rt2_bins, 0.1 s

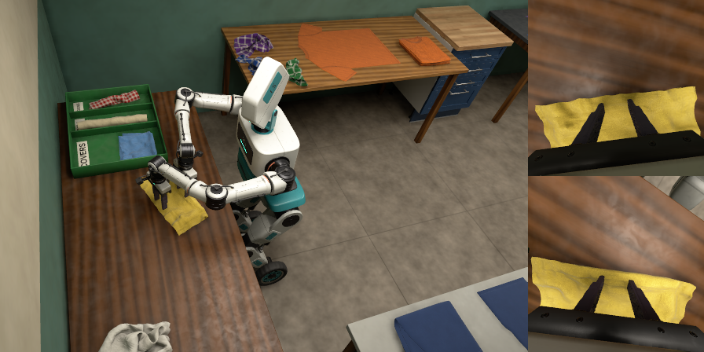R 431 -4 28, 9 3 -100, -34 94 0, 54. L 546 39 29, 0 0 -100, 35 -94 0, 54. Base. Camera 690 1252 1606, -32 -59 -74, -93 34 12

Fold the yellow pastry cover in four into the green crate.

0 128 128 126 128 128 128 148 128 128 126 128 128 128 148 128 128 128
